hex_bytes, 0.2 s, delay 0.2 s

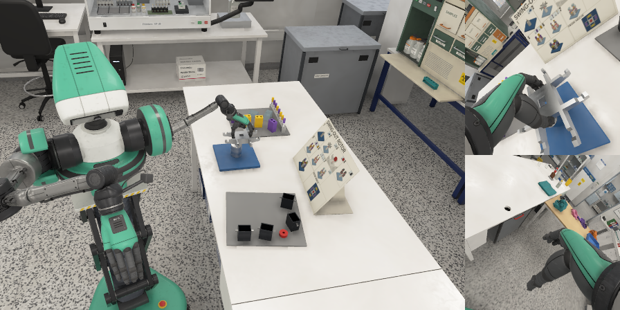R -217 791 578, 0 100 0, 48 0 -88, 96, tips 15 -12 123, 21 106 124, 4 106 125, -13 107 122, -28 104 102. L 99 1072 1546, 0 100 0, -98 0 -19, 68, tips 15 -6 125, 24 -89 126, 7 -89 126, -10 -42 56, -22 -42 51. Base. Camera 1245, 3 61 79, 100 -5 0

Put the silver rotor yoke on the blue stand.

8008008008008008000008008008008008008008008008008008008008008008007A281E833800800800728800800800800800800800800800800800800800800800800800800
